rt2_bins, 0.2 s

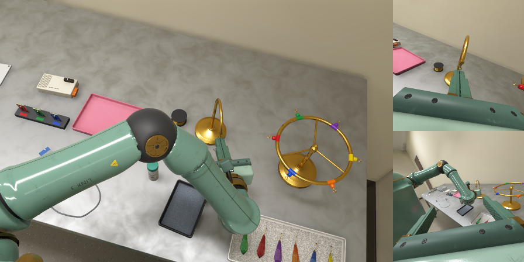R 468 -202 292, 1 100 -7, 100 -1 -7, 110. L 598 225 130, 45 86 -23, 89 -46 0, 1. Camera 261 -53 897, 34 38 -86, 82 -57 7

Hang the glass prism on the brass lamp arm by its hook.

0 128 128 128 128 128 128 0 128 129 127 126 129 128 255
